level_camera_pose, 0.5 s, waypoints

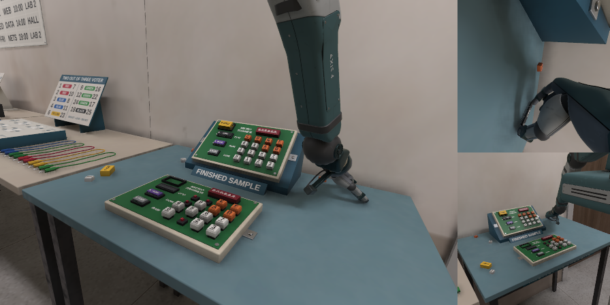R 363 258 552, 76 64 -8, 11 0 99, 34, tips 15 12 124, 15 79 125, 6 43 74. Base. Camera 272, 2 29 96, 100 -5 0
R591564388576564492511500599034t500500500i500500500m500500500 B500500500

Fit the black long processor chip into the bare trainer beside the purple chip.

R591564388545588484535499594032t501501500i500498500m500500499
